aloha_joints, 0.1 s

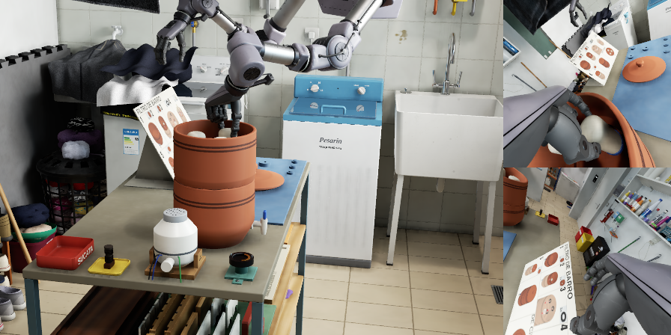R joints 17 27 112 37 -90 -6, 530 -348 386, 0 -1 -100, 94 34 0, 67, tips 15 6 124, 24 88 126, 5 88 125, -11 40 66, -27 37 59. L joints 43 18 58 50 -96 -78, 603 332 292, 0 1 -100, -26 97 1, 28, tips 15 -17 124, 23 -74 125, 5 -45 62, -12 -43 55, -28 -40 51. Torso joints 743. Base. Camera 1310 2031 754, -40 -87 -29, -91 41 2
[0.758, 0.307, 1.005, 0.868, -1.682, -1.369, 0.29, 0.015, -0.017, 0.124, 0.023, -0.074, 0.125, 0.005, -0.045, 0.062, -0.012, -0.043, 0.055, -0.028, -0.040, 0.051, 0.300, 0.466, 1.961, 0.644, -1.572, -0.112, 0.69, 0.015, 0.006, 0.124, 0.024, 0.088, 0.126, 0.005, 0.088, 0.125, -0.011, 0.040, 0.066, -0.027, 0.037, 0.059, 0.743, 0.000, 0.000, 0.000]

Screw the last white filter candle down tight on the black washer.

[0.815, 0.297, 0.901, 0.860, -1.721, -1.496, 0.13, 0.017, -0.036, 0.121, 0.022, -0.057, 0.122, 0.005, -0.044, 0.063, -0.012, -0.043, 0.056, -0.027, -0.040, 0.051, 0.300, 0.468, 1.962, 0.646, -1.572, -0.111, 0.69, 0.015, 0.006, 0.124, 0.024, 0.088, 0.126, 0.005, 0.087, 0.125, -0.012, 0.040, 0.065, -0.027, 0.037, 0.059, 0.743, 0.000, 0.000, 0.000]
